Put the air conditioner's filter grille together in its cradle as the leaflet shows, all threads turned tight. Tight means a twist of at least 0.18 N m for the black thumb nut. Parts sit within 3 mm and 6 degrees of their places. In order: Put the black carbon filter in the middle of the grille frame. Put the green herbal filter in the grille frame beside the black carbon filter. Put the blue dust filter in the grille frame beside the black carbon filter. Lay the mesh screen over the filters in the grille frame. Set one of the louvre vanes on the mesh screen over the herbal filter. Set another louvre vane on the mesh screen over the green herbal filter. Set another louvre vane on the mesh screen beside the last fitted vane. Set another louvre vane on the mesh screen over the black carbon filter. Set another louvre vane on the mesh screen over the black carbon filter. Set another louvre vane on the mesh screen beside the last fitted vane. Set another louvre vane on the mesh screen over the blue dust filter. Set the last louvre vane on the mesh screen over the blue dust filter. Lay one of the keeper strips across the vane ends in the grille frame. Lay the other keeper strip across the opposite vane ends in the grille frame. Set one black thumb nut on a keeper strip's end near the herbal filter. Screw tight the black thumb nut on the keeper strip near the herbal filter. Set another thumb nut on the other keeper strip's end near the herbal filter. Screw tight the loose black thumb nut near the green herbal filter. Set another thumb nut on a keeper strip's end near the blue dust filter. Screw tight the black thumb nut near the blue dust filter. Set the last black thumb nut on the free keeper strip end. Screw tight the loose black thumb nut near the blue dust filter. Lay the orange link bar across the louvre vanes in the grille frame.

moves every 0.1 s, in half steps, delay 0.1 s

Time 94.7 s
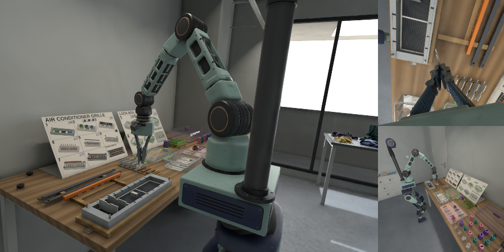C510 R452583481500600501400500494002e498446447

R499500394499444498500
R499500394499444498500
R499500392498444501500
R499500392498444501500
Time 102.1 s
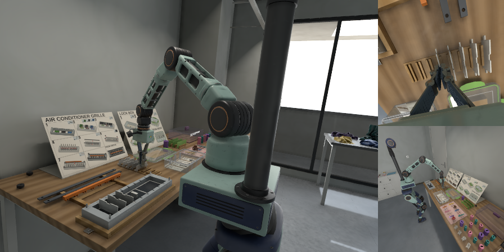C510 R446600515500600500412500548002e487471465

R500472500
R499446498
R501430491500496500500
R505434465500480500500
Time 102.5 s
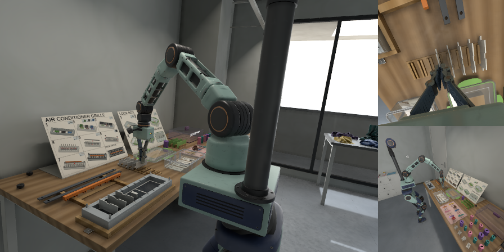C510 R446594515500600500412500548002e489467463

R510452435499464498500e529444466
R512476413499452498500
R511492402499446498500
R512500398499444498500
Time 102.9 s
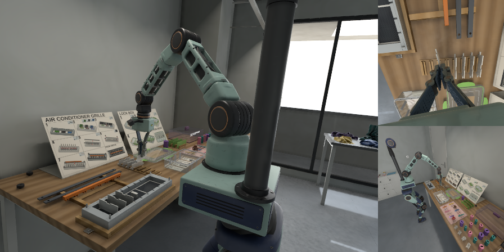C510 R447583503500600501403499525002e494455456

R513500395497444499500
R513500395497444499500
R514500397499444498500
R514500397499442498500
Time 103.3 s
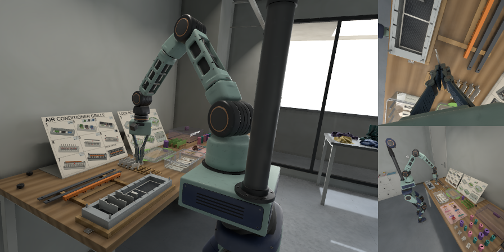C510 R450583480500600500401500483002e498447447

R512500400497444499500
R512502398497444499500
R511502396500444500500
R514500397500444500500e509484470
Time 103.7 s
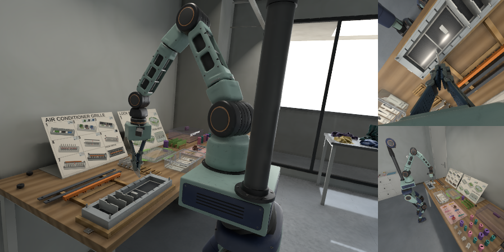C510 R452583458500600500417500444002e499442439

R512500400497446499500
R510510416497452499500
R507520432499462498500
R505528459499478498500
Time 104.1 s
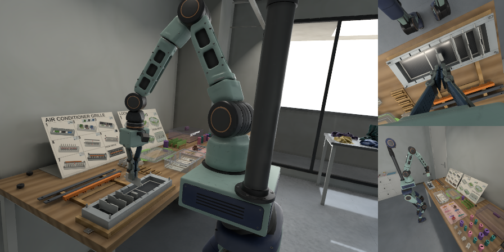C510 R454584437500600501446500416002e500439433

R503526486
R499516498498500501500
hold
R501500502
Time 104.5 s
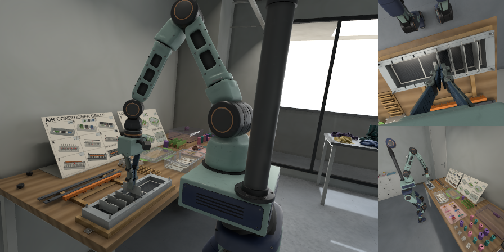C510 R455589432501600500455500411002e495441432

hold
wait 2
R500502500
R500508500
R499512498
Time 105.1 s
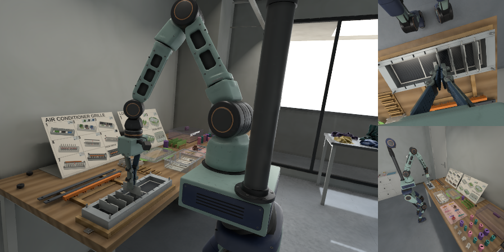C510 R455589432501600500454500411002e495441432

R497512499
R499510498
R500510500
R500512500
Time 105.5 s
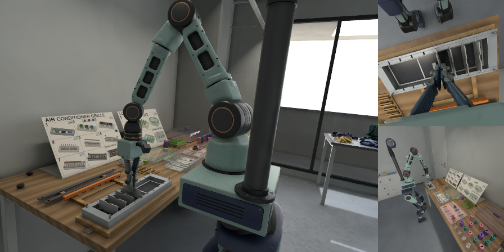C510 R455592432501600500454500411002e492442433

R500512500
R500510500
R500506500
hold
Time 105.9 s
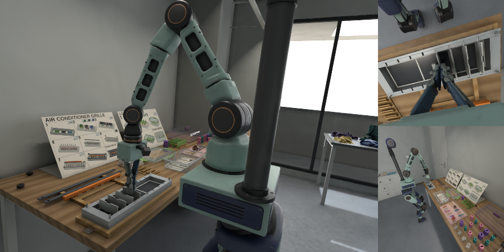C510 R455594432501600500454500411002e490444433

hold
R500500500500500500510
R500500500500500500508
hold
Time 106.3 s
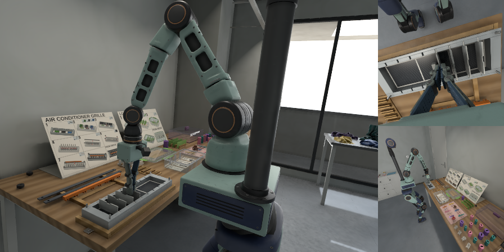C510 R455594432501600500454500411006e490444433

hold
R500492500
R500480500
R500470511500504500500
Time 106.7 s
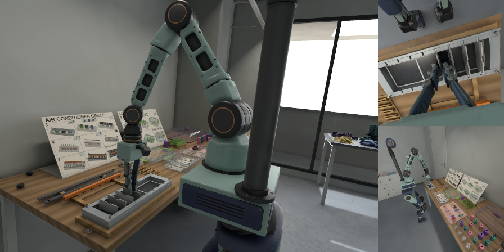C510 R455593432501600500454500411014e491444433

R496468526500512500500
R490476554500526500500
R484490580500542500500
R479498602500552500500
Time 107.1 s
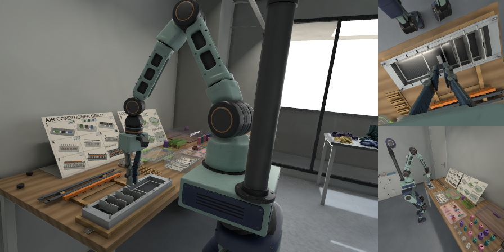C510 R453587440500600500442501418014e496441434

R477500611500556500500
R478500615500558500500
R479500617501558502500
R478500620501560502503e493530546
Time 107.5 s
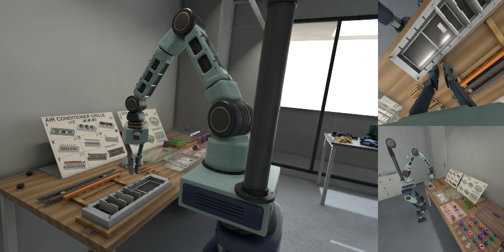C510 R449587465501600499413500450014e496445443

R477500616503558501500e490534543
R477500616503558501500
R478500613501558502500
R477500618501558502500
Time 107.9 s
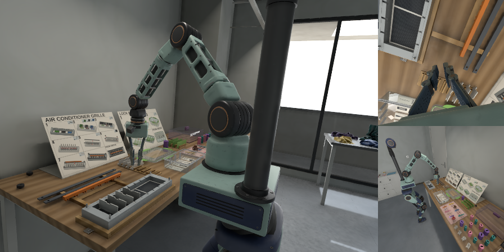C510 R444587490500600499400500493017e494453453

R478502613502556499500
R480502604502554499500
R484508582503546501500
R488514555503534501500
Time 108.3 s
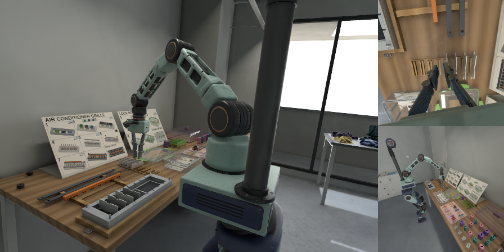C510 R440588514501600499406501534017e489465461

R494520526503524501500
R496516506503512501500
R500508500
R500502500
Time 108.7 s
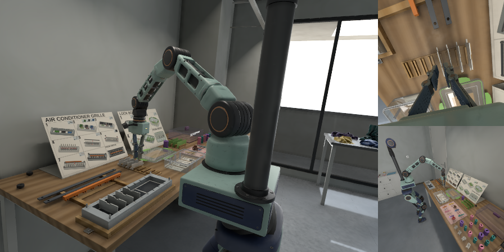C510 R439591519500600500412500548017e486471464

hold
hold
R500508500
R500518500
R497528499
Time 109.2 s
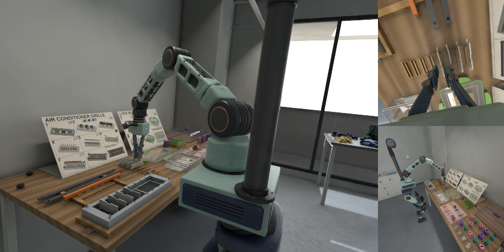C510 R439592519500600500412500548017e486471464

R497534499
R500532500
R500522500
R500512500
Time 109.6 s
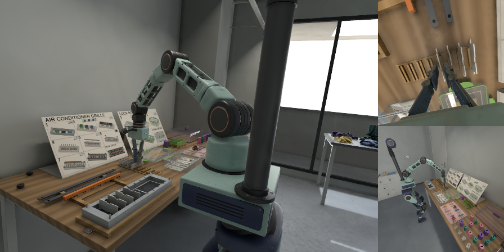C510 R439598519500600500412500548017e484475466

hold
R500502500
R502500499500500500483
hold
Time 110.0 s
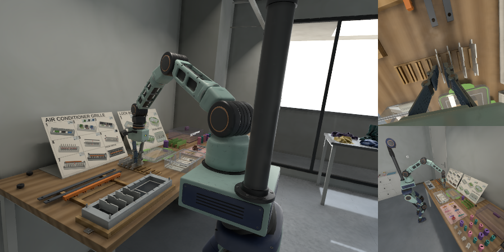C510 R439600519500600500412500548017e484476466

R500500500
hold
hold
hold
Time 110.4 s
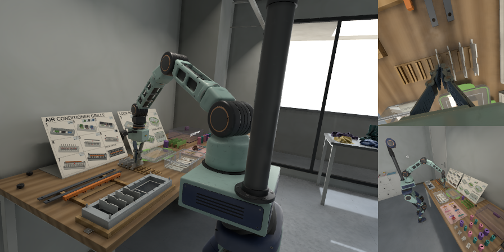C510 R439600519500600500412500548002e484476466

hold
hold
R500488500
R500472500
R500446500
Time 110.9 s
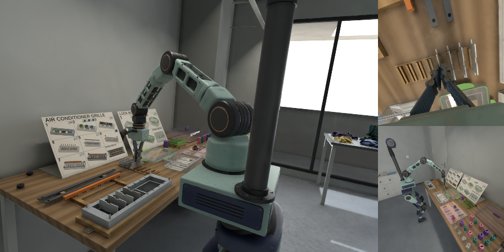C510 R439598519500600500412500548002e484475466

R503430492498496501500
R510434466498480501500e529444477
R517452437500464500500e533438471
R522474417501452497500
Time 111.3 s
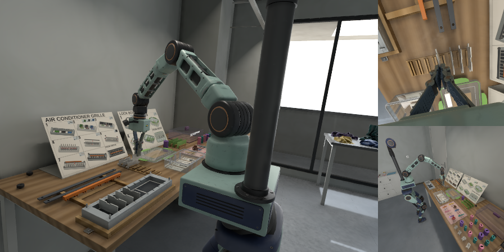C510 R440585514499600500408499539002e488466462

R524492408499446498500
R526500405497444499500
R526500405499444498500
R525500403499444498500
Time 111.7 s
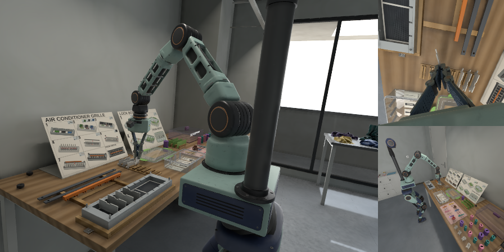C510 R445583494499600501400499499002e494454454

R525502403499444498500
R527500404497444499500
R527500402497444499500
R525500403499444498500
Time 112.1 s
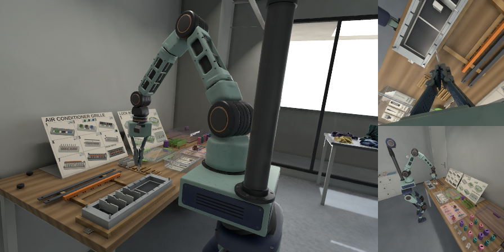C510 R451583473500600501410500457002e499446446

R525500403499444498500
R526500405497444499500
R524502408497446499500
R522512417500454500500
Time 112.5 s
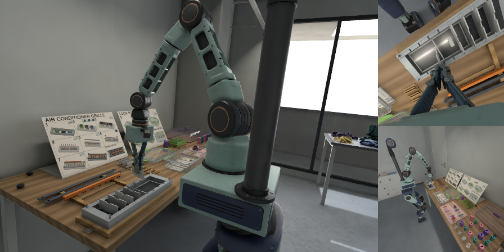C510 R456583451500600500436500423002e502440438

R517520437500464500500
R511526463497478499500e486508508
R503526486497492499500
R501518497
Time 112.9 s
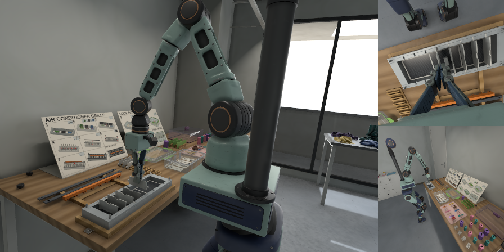C510 R459587440500600500455500411002e500439435

R500506500
hold
hold
hold
hold
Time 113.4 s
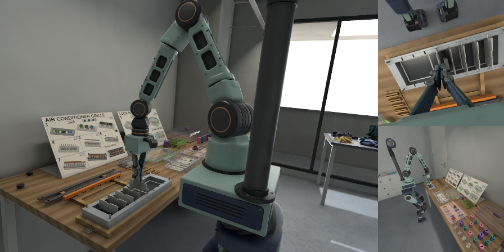C510 R459589440500600500455500411002e499441436

R500502500
R500508500
R500510500
R500512500
R499512498
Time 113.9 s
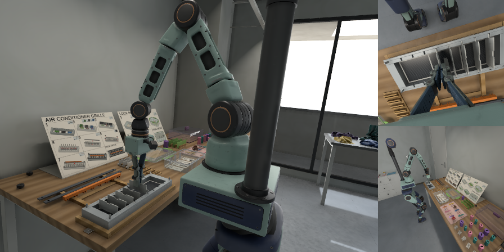C510 R459590440500600500455500411002e498441436

R499512498
R500510500
R500510500
R500510500
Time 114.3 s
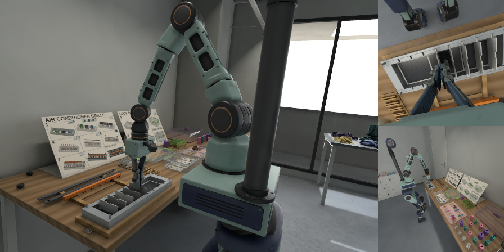C510 R459593440500600500455500411002e495443437

hold
R500502500
hold
hold
R500500500500500500510
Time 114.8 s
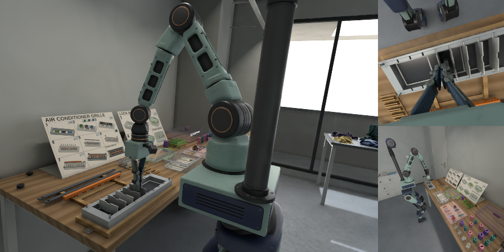C510 R459594440500600500455500411002e494444437

R500500500500500500508
hold
hold
R500494500
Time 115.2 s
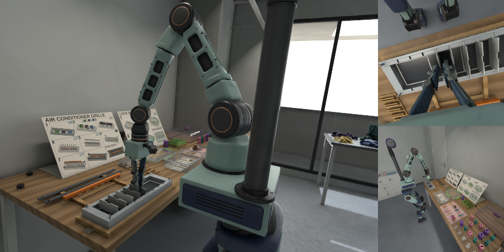C510 R459594440500600500455500411014e494443437

R500480500
R498470510500506500500
R491468525500514500500
R482476551500526500500
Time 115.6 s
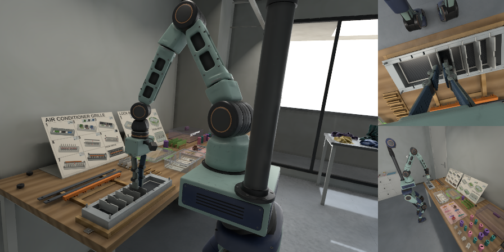C510 R459590440500600500453500412014e497441436

R473488576500540500500
R467498598500552500500
R466502605500556500500
R464500610500558500500
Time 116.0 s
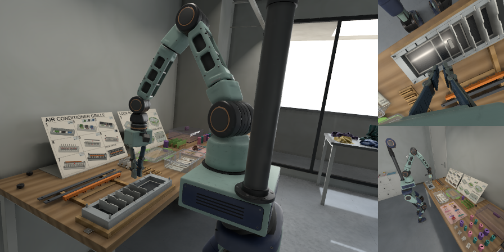C510 R454587456500600500430500428014e499443441

R462500611501560502500e486534545
R462500613501560502503
R464500610501558502500
R464500610503558501500
